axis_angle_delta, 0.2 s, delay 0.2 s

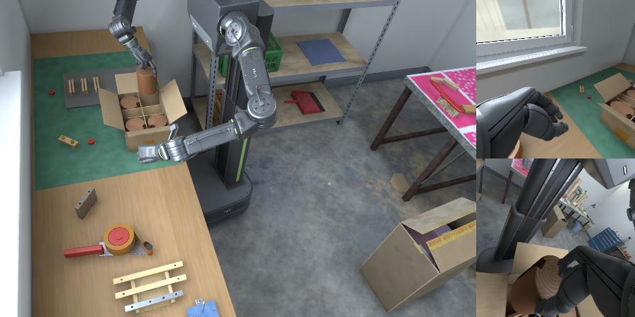R 316 -147 287, 0 -1 -100, -62 79 0, 52, tips 14 0 104, 17 35 53, 1 93 106, -9 32 50, -18 32 45. L 474 322 302, -19 -54 -82, -94 34 0, 7, tips 17 -29 105, 18 -49 105, 3 -49 105, -11 -50 102, -23 -57 92. Base. Camera 730 1180 1336, -39 -52 -76, -87 48 12

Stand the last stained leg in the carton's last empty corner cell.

right position: -0.6 0.8 -3.3; rotation: 0.08 -0.10 0.99 1.2; gripper: 3.7; thumb: -0.1 1.8 0.0; index: 0.0 -0.1 0.0; middle: 0.1 -1.8 0.2; ring: 0.0 -0.1 0.0; little: 0.1 -0.1 0.0
left position: 0.0 0.0 0.0; gripper: 0.8; thumb: 0.0 0.0 0.0; middle: 0.0 0.0 0.0; ring: 0.0 0.0 0.0; little: 0.0 0.0 0.0
base: 0.0 0.0 0.0
